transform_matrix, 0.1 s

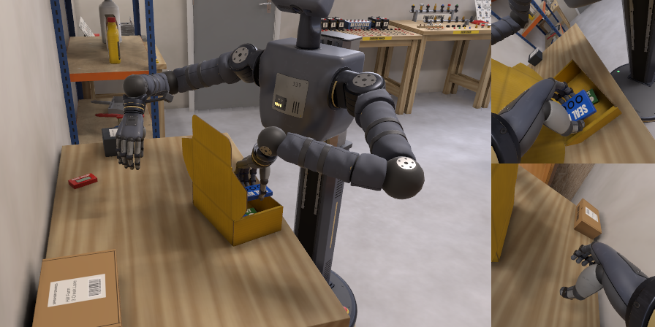R 501 -260 168, 0 0 -100, 70 71 0, 65, tips 15 7 125, 21 87 126, 4 87 126, -13 87 122, -28 89 109. L 338 78 141, 0 1 -100, 37 93 0, 51, tips 15 -15 124, 21 -81 125, 4 -81 125, -13 -81 121, -27 -77 109. Base. Camera 1176 816 778, -65 -61 -45, -70 72 4
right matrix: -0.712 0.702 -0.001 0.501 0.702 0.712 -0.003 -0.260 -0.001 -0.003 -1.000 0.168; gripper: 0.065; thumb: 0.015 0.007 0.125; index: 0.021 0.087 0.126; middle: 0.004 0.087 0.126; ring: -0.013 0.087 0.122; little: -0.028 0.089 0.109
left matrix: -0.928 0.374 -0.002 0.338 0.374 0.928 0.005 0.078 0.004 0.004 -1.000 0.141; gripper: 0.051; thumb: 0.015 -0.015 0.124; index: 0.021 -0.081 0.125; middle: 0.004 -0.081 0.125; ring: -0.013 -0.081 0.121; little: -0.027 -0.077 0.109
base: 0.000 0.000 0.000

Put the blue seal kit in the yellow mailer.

right matrix: -0.712 0.702 -0.001 0.501 0.702 0.712 -0.002 -0.260 -0.001 -0.003 -1.000 0.168; middle: 0.004 0.088 0.126; ring: -0.013 0.086 0.122
left matrix: -0.952 0.307 0.000 0.329 0.307 0.952 0.001 0.025 0.000 0.001 -1.000 0.140; gripper: 0.036; thumb: 0.015 -0.028 0.122; index: 0.021 -0.072 0.124; middle: 0.004 -0.075 0.124; ring: -0.012 -0.079 0.121
